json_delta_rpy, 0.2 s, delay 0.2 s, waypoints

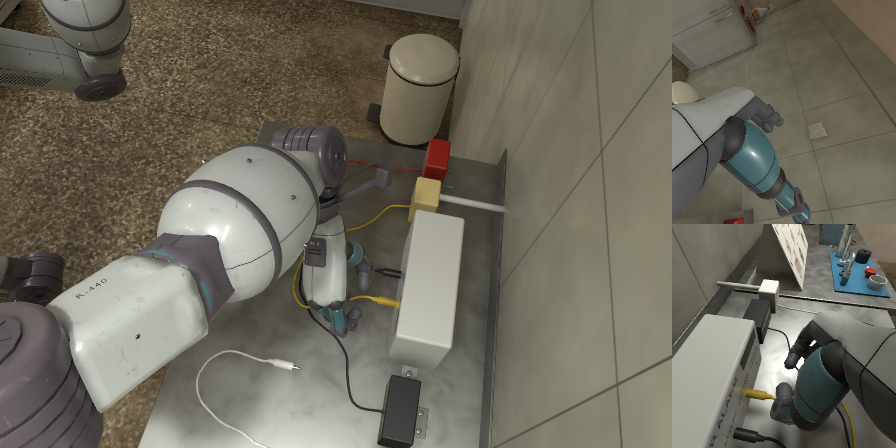R 837 -198 67, 46 -7 -89, -43 -89 -15, 12, tips 24 35 133, 26 81 135, 9 55 93. L 687 302 387, 88 -43 17, -46 -87 19, 119, tips 21 13 152, 30 -130 154, 6 -130 154. Camera 729 -507 823, 10 51 -85, 99 -12 4

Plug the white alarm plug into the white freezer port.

{"right": {"position": {"x": -133.3, "y": -40.9, "z": -18.6}, "rotation": {"roll": -3.3, "pitch": 0.8, "yaw": -0.5}, "thumb": {"thumb_x": 0.0, "thumb_y": -0.2, "thumb_z": 0.0}, "index": {"index_x": -0.1, "index_y": 0.7, "index_z": -0.1}, "middle": {"middle_x": 0.0, "middle_y": 0.2, "middle_z": -0.5}}, "left": {"position": {"x": 0.0, "y": -0.3, "z": -0.1}}}
